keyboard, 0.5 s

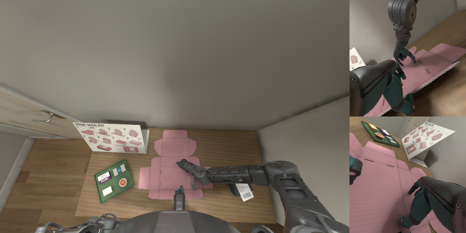R 62 934 -31, 0 100 -2, -83 1 55, 46, tips 14 8 124, 15 93 125, 6 45 64, -10 43 57. L 40 898 -199, 1 99 13, -2 13 -99, 28, tips 16 -17 107, 16 -77 107, 6 -43 74, -10 -40 66. Base. Head 0 69. Camera 951, 0 93 36, 100 0 0

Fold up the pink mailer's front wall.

R> x15 thumb 1 4 0 index 1 -4 0 middle 0 -1 3 ring 0 -1 3 L> r9 w49 x2 thumb 0 1 0
